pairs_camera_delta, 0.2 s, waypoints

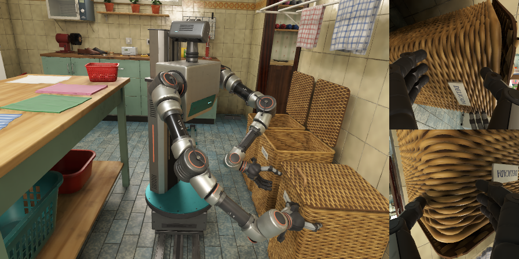R 438 348 982, 76 14 63, -58 -30 76, 82, tips 0 -55 145, 23 41 147, 0 44 146, -23 51 146. L 399 253 1253, 92 39 -6, 26 -71 -66, 84, tips 0 52 145, 23 -50 147, 0 -50 147, -23 -50 147. Base. Camera 1151, 4 -94 -35

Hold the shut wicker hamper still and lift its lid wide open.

R: position x=+1 y=+0 z=+1 rotation rx=+0.1 ry=+0.1 rz=+0.1 grip=-15 thumb thumb_x=+0 thumb_y=+5 thumb_z=+0 index index_x=+0 index_y=+0 index_z=+0 middle middle_x=+0 middle_y=-3 middle_z=+0 ring ring_x=+0 ring_y=-7 ring_z=+0 | L: position x=+7 y=-6 z=-3 grip=+1 thumb thumb_x=+0 thumb_y=+0 thumb_z=+0 index index_x=+0 index_y=+0 index_z=+0 middle middle_x=+0 middle_y=+0 middle_z=+0 ring ring_x=+0 ring_y=+0 ring_z=+0 | base forward=+0 left=+0 turn_left=+0.0
